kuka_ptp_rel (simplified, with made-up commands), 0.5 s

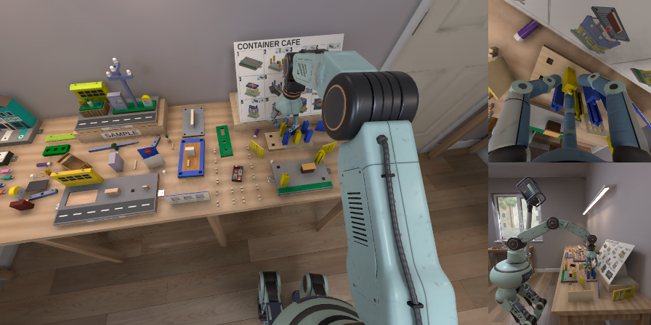R joints -7 48 61 -1 61 87, 617 81 835, 0 0 -100, 19 -98 0, 31, tips 0 -23 146, 20 12 147, -21 12 146. Torso joints 214. Base. Camera 45 213 1448, 54 2 -84, 4 -100 0

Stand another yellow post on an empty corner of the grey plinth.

PTP_REL {A1 -0.01, A2 0.16, A3 0.00, A4 0.00, A5 -0.16, A6 0.02}
GRIP(21.5)
SET_thumb({thumb_x 0.0, thumb_y 3.5, thumb_z 0.0})
SET_index({index_x -4.9, index_y -2.9, index_z 0.0})
SET_middle({middle_x 4.1, middle_y -2.4, middle_z -0.2})
